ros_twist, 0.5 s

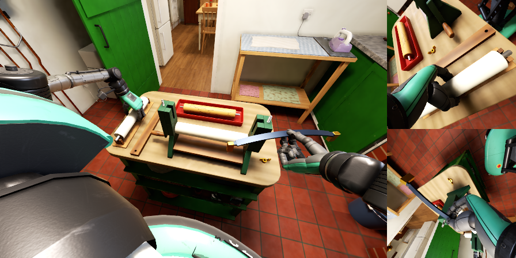R 425 -48 248, 80 60 -9, -7 -5 -100, 1, tips 15 41 124, 24 56 126, 6 57 126, -10 43 56, -22 42 51. L 376 602 41, -13 32 -94, -32 88 35, 39, tips 15 -19 124, 24 -73 125, 6 -73 125, -10 -40 61, -20 -39 55. Base. Head 32 47. Camera 82 43 560, 55 35 -75, 52 -85 -2

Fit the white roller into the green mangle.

right_twist: {linear: {x: 0.000, y: 0.000, z: 0.000}, angular: {x: 0.00, y: 0.00, z: 0.00}}
right_gripper: {position: 0.000}
right_thumb: {thumb_x: 0.000, thumb_y: 0.000, thumb_z: 0.000}
right_index: {index_x: 0.000, index_y: 0.000, index_z: 0.000}
right_middle: {middle_x: 0.000, middle_y: 0.000, middle_z: 0.000}
right_ring: {ring_x: 0.000, ring_y: 0.000, ring_z: 0.000}
right_little: {little_x: 0.000, little_y: 0.000, little_z: 0.000}
left_twist: {linear: {x: 0.001, y: -0.002, z: 0.071}, angular: {x: 0.00, y: 0.00, z: 0.00}}
left_gripper: {position: 0.024}
left_thumb: {thumb_x: 0.000, thumb_y: 0.000, thumb_z: 0.000}
left_index: {index_x: 0.000, index_y: 0.000, index_z: 0.000}
left_middle: {middle_x: 0.000, middle_y: 0.000, middle_z: 0.000}
left_ring: {ring_x: 0.000, ring_y: -0.002, ring_z: -0.006}
left_little: {little_x: -0.001, little_y: 0.000, little_z: -0.004}
cmd_vel: {linear: {x: 0.000, y: 0.000}, angular: {z: 0.000}}
head: {pan: 0.00, tilt: 0.00}
